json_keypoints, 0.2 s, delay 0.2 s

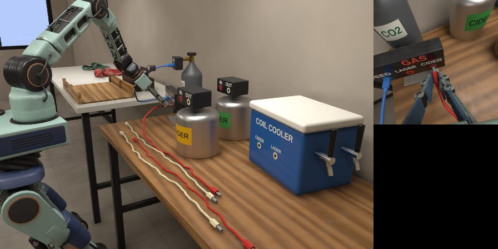R 671 201 128, 61 -25 -75, -38 -93 1, 17. Base. Camera -205 -1123 542, 58 75 -32, 79 -61 -1
{"arm": {"points": [597.4, 231.8, 217.7, 677.4, 218.3, 127.5, 663.6, 184.3, 127.8]}, "base": [0.0, 0.0, 0.000]}

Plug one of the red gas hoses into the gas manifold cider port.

{"arm": {"points": [606.4, 229.2, 217.3, 683.1, 207.3, 127.2, 675.5, 188.9, 127.3]}, "base": [0.1, 0.0, 0.000]}
